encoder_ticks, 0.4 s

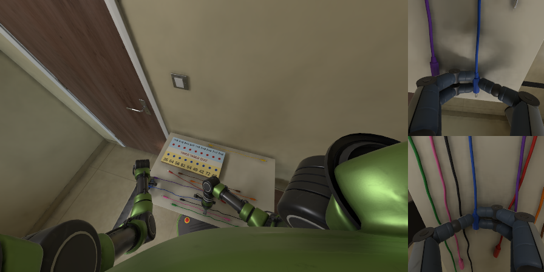R joints -36 -20 93 35 -92 60, 197 -59 6, 0 -1 -100, 88 -48 0, 5, tips 0 -12 127, 12 10 130, -12 10 130. L joints 8 2 72 -22 -107 -34, 382 303 5, 0 0 -100, -90 44 0, 5, tips 0 12 127, 12 -10 130, -12 -10 130. Torso joints 752. Base. Camera 101 -14 984, 52 -12 -84, -22 -98 0
1638,1818,3102,2449,1000,2726,5,0,-12,127,12,10,130,-12,10,130,2138,2068,2868,1795,827,1659,5,0,12,127,12,-10,130,-12,-10,130,752,0,0,2048

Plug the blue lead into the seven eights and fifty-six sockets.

1635,1814,3128,2451,984,2741,0,0,-5,124,12,4,127,-12,5,127,2133,2057,2903,1795,803,1654,0,0,9,126,12,-6,128,-12,-6,128,752,0,0,2048
